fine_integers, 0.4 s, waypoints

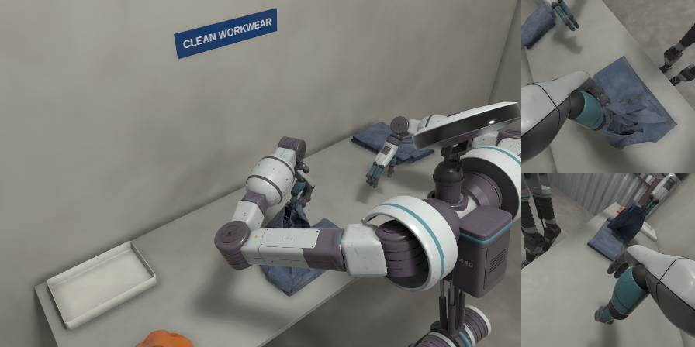R 570 -422 967, 0 1 -100, -2 100 1, 90, tips 21 3 153, 30 113 155, 6 113 154. L 588 83 1067, -1 49 -87, 0 87 49, 2, tips 23 -56 151, 30 -79 154, 6 -77 153. Base. Camera -425 934 2176, 67 -46 -58, -59 -80 -4
56976,-42165,96707,-257,31391,92,9014,2109,268,15327,2973,11313,15464,599,11330,15448,58795,8303,106694,31,-30342,-7896,182,2264,-5575,15080,2969,-7930,15366,611,-7665,15259,0,0,0

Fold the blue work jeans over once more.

56959,-42188,96767,-255,31378,112,9006,2100,293,15322,2966,11287,15461,605,11302,15439,58792,2152,103527,-45,-30035,-9145,0,2585,-8484,13572,2960,-5820,14645,604,-6888,14910,8,-16,1
